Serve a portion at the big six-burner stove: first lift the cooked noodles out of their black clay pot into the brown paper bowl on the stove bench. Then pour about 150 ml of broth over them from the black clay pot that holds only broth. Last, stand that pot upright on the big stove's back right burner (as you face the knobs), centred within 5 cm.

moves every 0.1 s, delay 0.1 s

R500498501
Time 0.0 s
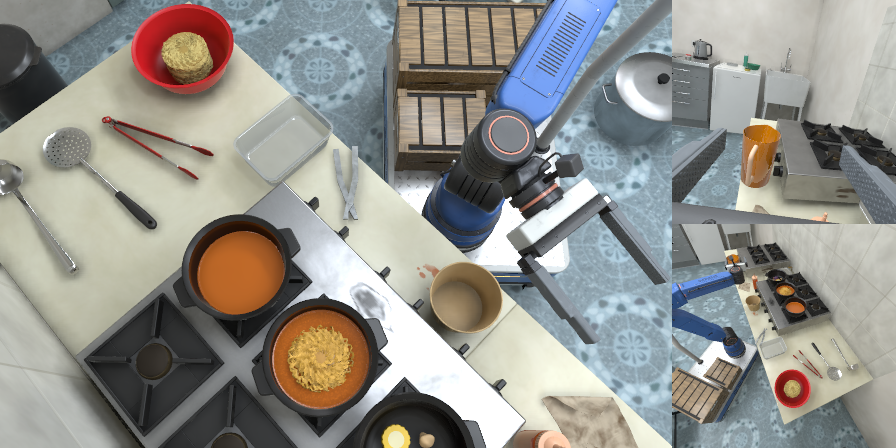C569 R604684289559515420420497440128

R495500501501501501500
R486502500504504501500
R474504498507507502500
R463506497509510503496
R457507496511512503500
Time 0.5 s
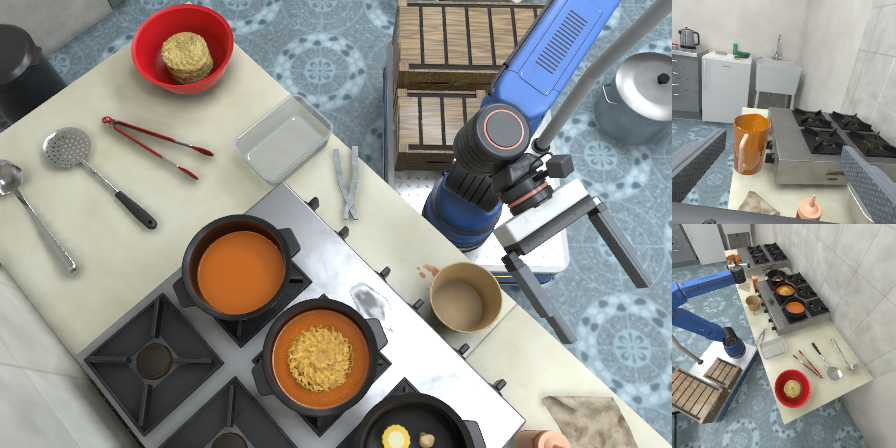C569 R595686288552522418416499446128

R454508497512513503494
R452509497512513504500
R452510497512513504500
R452510498513513503500
R452510498513513502497
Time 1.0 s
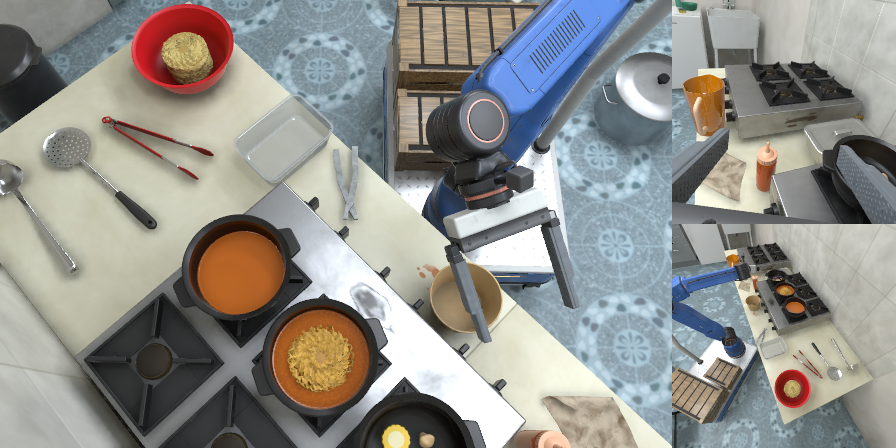C569 R569692286531543415406504467122

R452510498513513502500
R452511499513513503500
R452511499513513503500
R453511499513513502497
R453512499512513501500
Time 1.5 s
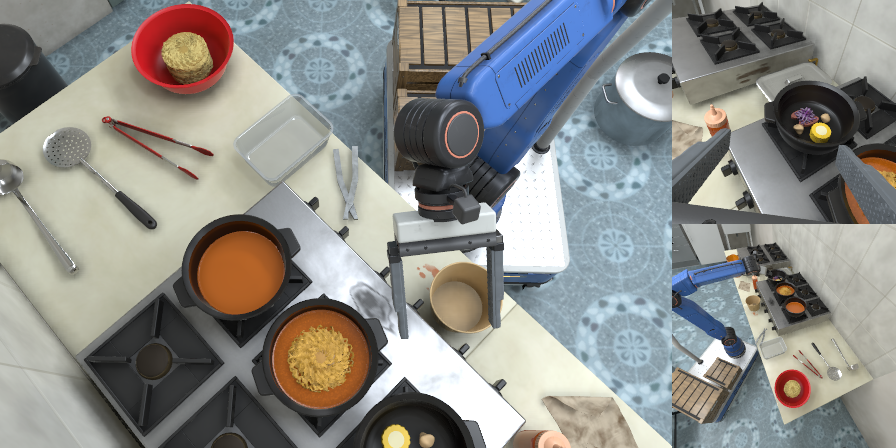C569 R543698285510564424401505492116

R453512500512513501500
R453512500513513501500
R454512500513513501497
R455512501513513501500
R456512501512512500500
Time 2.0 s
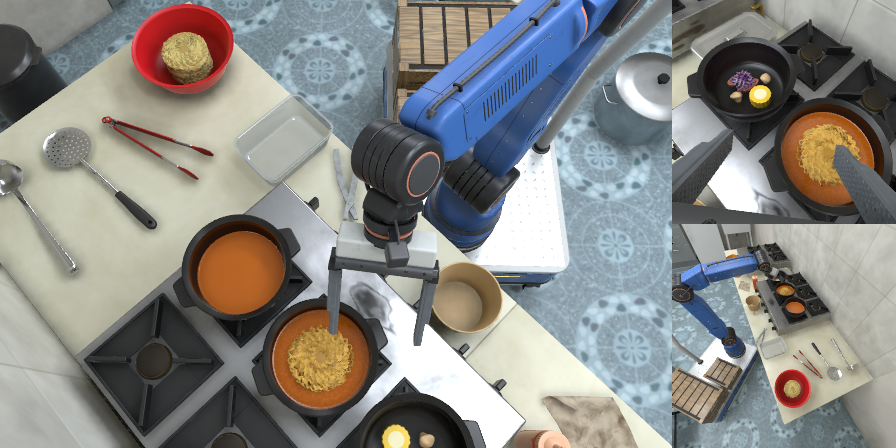C569 R517706284493581441401504517113

R463510501510510500500
R473507501508508501500
R485502501504505501500
R495500501
hold
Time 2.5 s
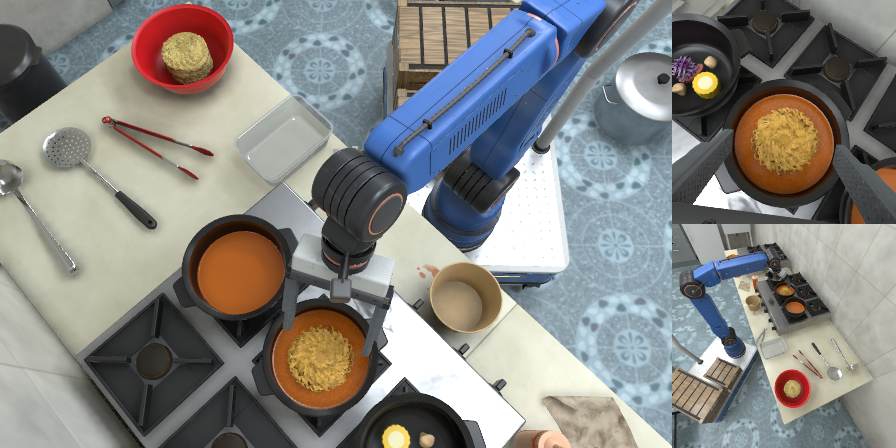C569 R501711284486588455405501531113

hold
hold
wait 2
R502496501
hold
R502497502
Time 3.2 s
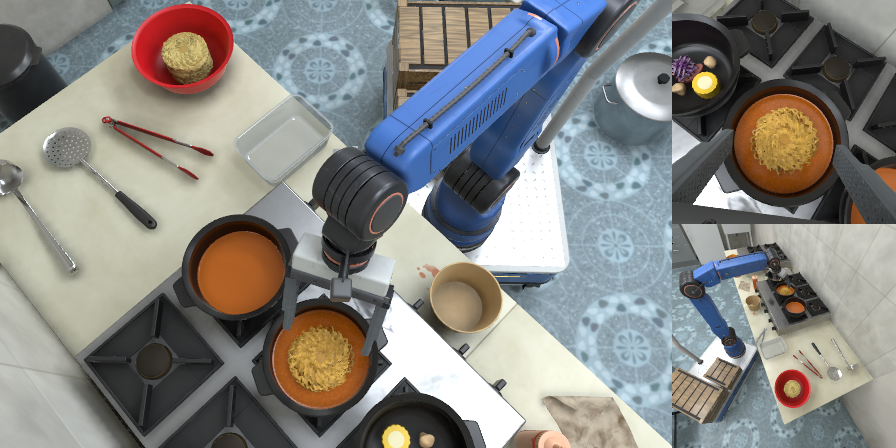C569 R501711284486588455405500531113

hold
hold
R499507497502500499500
R498518493504500499500
R496528491505500499500
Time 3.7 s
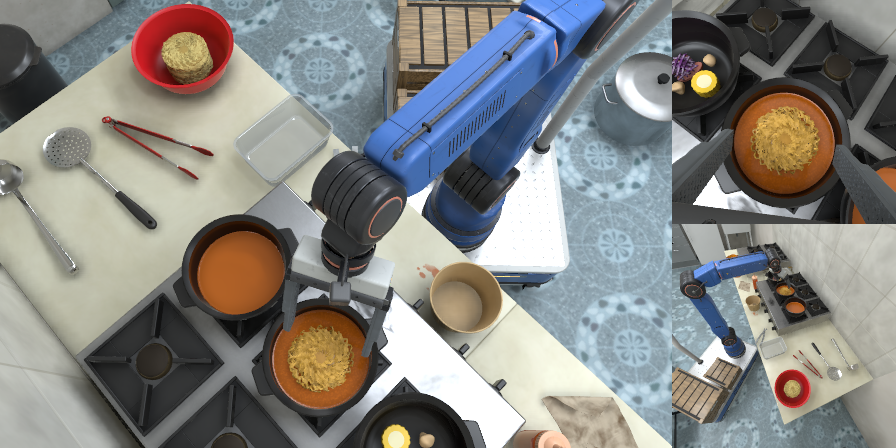C569 R501713283486589457405500531113

R496532490505500499496
R496535491503500499500
R498534493502500499494
R499526496
R500520498
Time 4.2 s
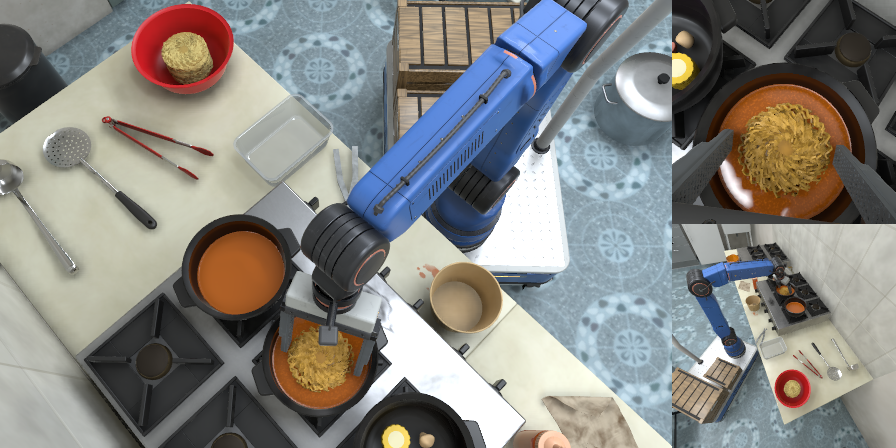C569 R499732278488592463405500531112

R500515499
R501512498
R501507499
R501502500500500500497
R501499501500500499496
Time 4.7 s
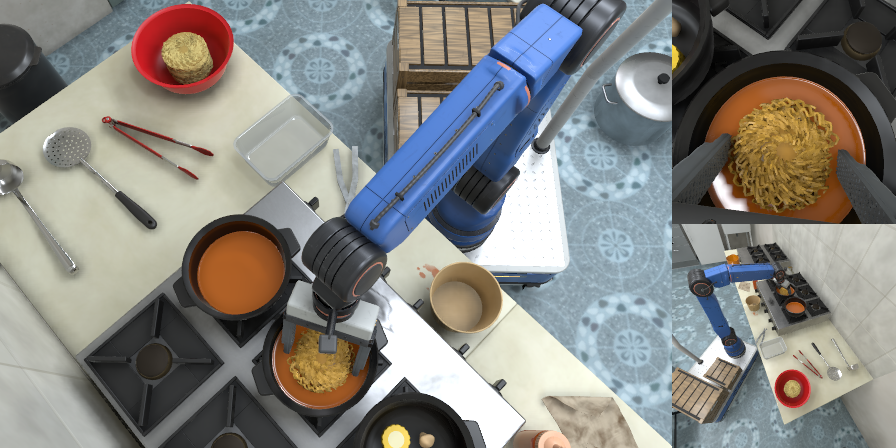C569 R499739278487592463405499531104

R502499501500500499490
R501499500500500500490
R501499500500500500490
R501499501500500499490
R501498501499500499490
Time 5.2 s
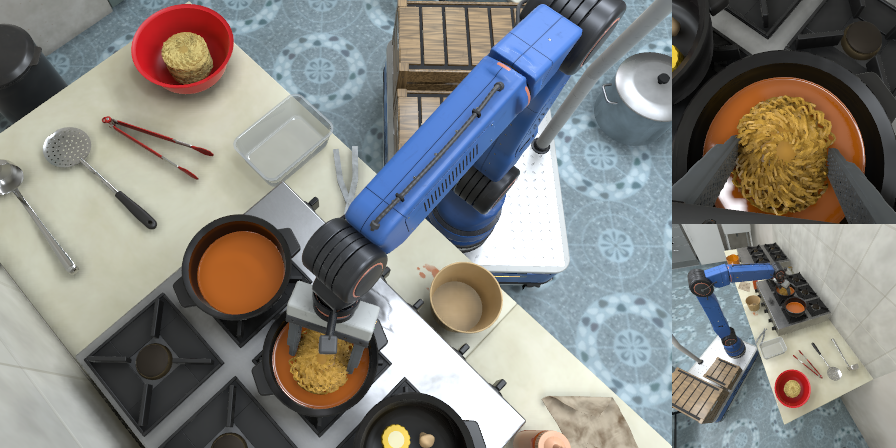C569 R499739278487592463405499531087

R501498500499500500490
R502499500500500500490
hold
hold
hold
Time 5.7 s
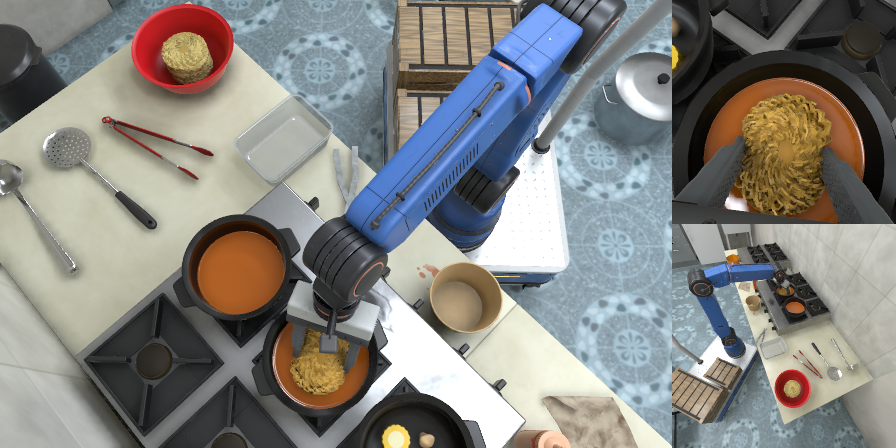C569 R499739278487592463405499531075

R501491501
R501481501
R501472501
R501465501
R501457501
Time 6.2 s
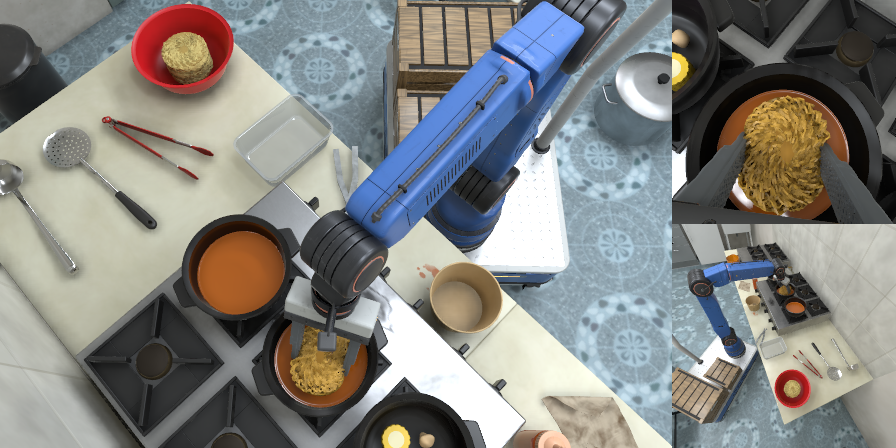C569 R499731278488592463405500531074

R503450502
R512451506501498500500
R522459511502496500500
R534478516502493499500
R543495521503491499500
